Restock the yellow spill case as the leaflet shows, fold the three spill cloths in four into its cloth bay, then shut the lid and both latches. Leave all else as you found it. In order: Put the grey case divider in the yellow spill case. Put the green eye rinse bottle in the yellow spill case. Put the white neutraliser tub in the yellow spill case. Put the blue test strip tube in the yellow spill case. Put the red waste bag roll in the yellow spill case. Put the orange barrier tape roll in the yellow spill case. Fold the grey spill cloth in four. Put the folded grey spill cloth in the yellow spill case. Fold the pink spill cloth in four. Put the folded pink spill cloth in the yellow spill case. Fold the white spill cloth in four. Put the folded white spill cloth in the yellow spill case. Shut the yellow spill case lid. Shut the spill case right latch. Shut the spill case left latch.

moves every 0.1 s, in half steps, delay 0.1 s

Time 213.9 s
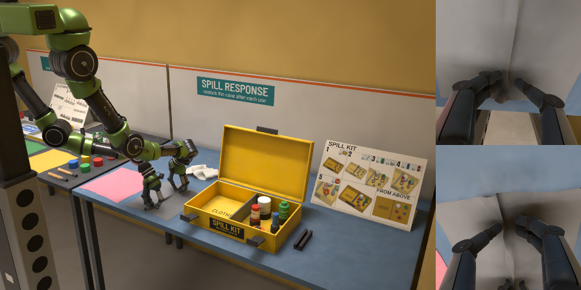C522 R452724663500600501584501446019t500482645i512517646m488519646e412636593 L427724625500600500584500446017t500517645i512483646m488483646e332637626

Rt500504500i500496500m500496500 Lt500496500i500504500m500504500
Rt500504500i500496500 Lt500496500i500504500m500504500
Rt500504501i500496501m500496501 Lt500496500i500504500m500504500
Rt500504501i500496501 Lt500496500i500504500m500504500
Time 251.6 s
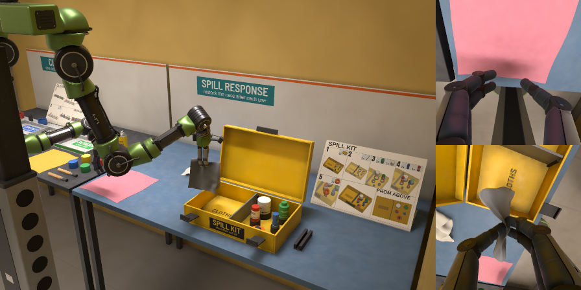C522 R483669618501600500488500401000t500489644i512503646m488503646e405643571 L363701665500600500584500446040t500529645i512472646m488472647e284646617

R418496552502458501500
R418500552501460503500
R419504550501462503500
R419508550500464500500
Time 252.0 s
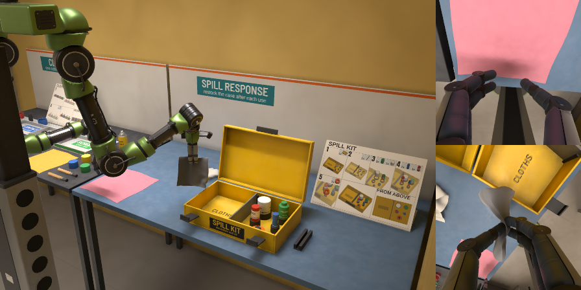C522 R471669626500600500510500400000t500489644i512503646m488503646e401644571 L363701665500600500584500446040t500529645i512472646m488472647e284646617

R419512550500466500500
R419514550500466500500
R419518550502468501500
R419520550502468501500
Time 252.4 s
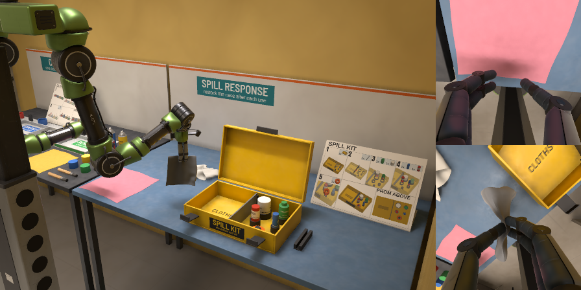C522 R458671634501600500528499404000t500489644i512503646m488503646e397645571 L363701665500600500584500446040t500529645i512472646m488472647e284646617

R419520550502468501500
R419522550500468500500
R420520549500468500500
R420520549500468500500
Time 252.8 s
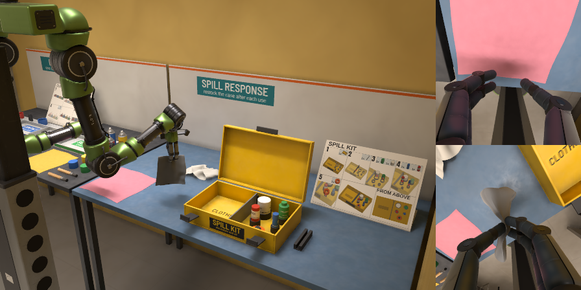C522 R446674642501600500544499410000t500489644i512503646m488503646e393645571 L363701665500600500584500446040t500529645i512472646m488472647e285646617

R420520549502468501500
R420522549502468501500
R420522549502468501500
R421524550502468501500
